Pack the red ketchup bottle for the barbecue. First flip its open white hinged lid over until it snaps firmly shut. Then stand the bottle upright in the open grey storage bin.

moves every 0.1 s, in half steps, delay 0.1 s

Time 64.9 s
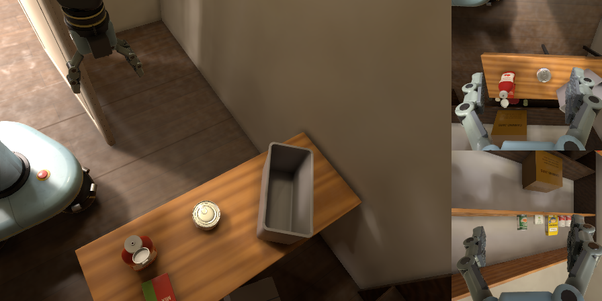C560 R346628205579549464541501591104e261610293 L453624358500600500585500552104e449549435

hold
L501498494498502500500
R502500502 L504494481494508499500
R507498505 L509490464486514501500
R509498506 L514486446480522500500
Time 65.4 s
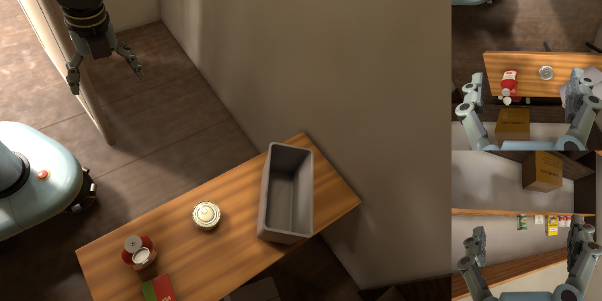C560 R346628205579549464541501591104e261610294 L453623355500600497587501549104e448553435

R512500508 L518482433476526501500
R514500509 L518482427475528499500
R514498509 L518482427473530499500
R514498509 L516482428471530499500
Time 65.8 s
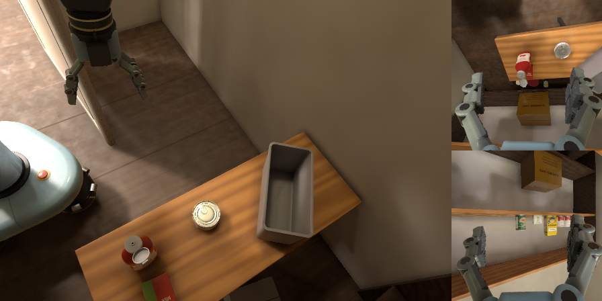C560 R349628206579549464541501591104e263611295 L457620342498598481595509531104e445565432

R514500509 L517480429471530499500
R514500508 L517480429473528499500
R509500506 L517482431473528499500
R507498505 L515482432473528499500
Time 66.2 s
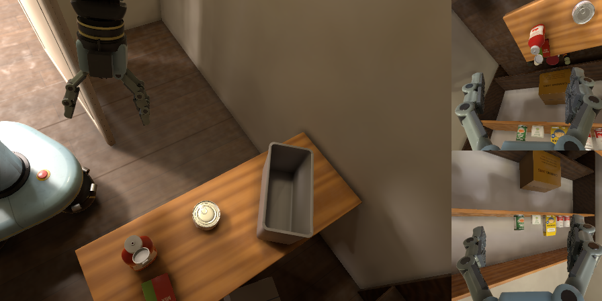C560 R352628208579549464541501591104e265611296 L461616327491593464599513508104e443577424

L515480432471530499500
L515480430471530499500
L517480431471528499500
L515480432473528499500
